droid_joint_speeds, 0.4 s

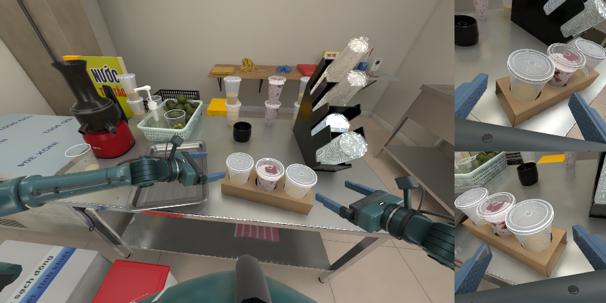R joints -33 79 7 131 19 -15 -131, 435 -267 198, 80 44 -39, 49 -87 0, 106. L joints 63 60 -84 118 32 -16 -140, 501 104 201, 62 -69 -38, -75 -66 -1, 106. Torso joints 440. Base. Head 6 39. Camera 114 9 579, 77 9 -63, 11 -99 0

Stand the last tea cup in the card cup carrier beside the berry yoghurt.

done
